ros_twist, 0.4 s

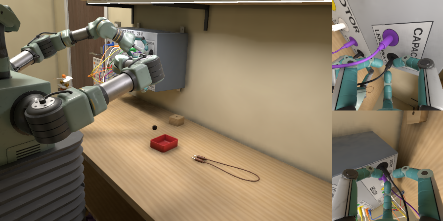R 730 33 222, 88 14 -46, -45 60 -66, 25, tips 0 -20 133, 18 10 133, -18 10 133. L 739 53 359, 76 -43 -49, 60 19 77, 26, tips 0 21 133, 18 -10 132, -18 -10 133. Base. Camera -334 -864 533, 77 56 -31, 60 -80 5

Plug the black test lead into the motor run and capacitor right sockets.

right_twist: {linear: {x: -0.138, y: 0.025, z: 0.017}, angular: {x: 0.00, y: 0.00, z: 0.00}}
right_gripper: {position: 0.025}
right_thumb: {thumb_x: 0.000, thumb_y: 0.000, thumb_z: 0.000}
right_index: {index_x: 0.000, index_y: 0.000, index_z: 0.000}
right_middle: {middle_x: 0.003, middle_y: 0.001, middle_z: 0.001}
left_twist: {linear: {x: -0.113, y: 0.034, z: 0.013}, angular: {x: 0.00, y: 0.00, z: 0.00}}
left_gripper: {position: 0.025}
left_thumb: {thumb_x: 0.000, thumb_y: 0.000, thumb_z: 0.000}
left_index: {index_x: 0.000, index_y: 0.000, index_z: 0.000}
left_middle: {middle_x: 0.000, middle_y: 0.000, middle_z: 0.000}
cmd_vel: {linear: {x: -0.002, y: 0.000}, angular: {z: 0.003}}
